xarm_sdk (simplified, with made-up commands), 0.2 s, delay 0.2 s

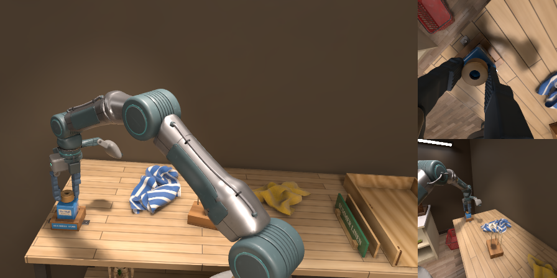R 475 544 110, 0 1 -100, 53 -85 0, 41. Base. Camera -590 187 853, 90 -6 -44, -2 -100 8
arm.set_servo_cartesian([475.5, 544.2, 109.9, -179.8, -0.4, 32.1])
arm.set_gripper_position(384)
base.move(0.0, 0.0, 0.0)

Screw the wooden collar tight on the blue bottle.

arm.set_servo_cartesian([460.9, 541.5, 108.2, -179.5, -0.1, -8.8])
arm.set_gripper_position(13)
base.move(0.1, -0.1, 0.0)
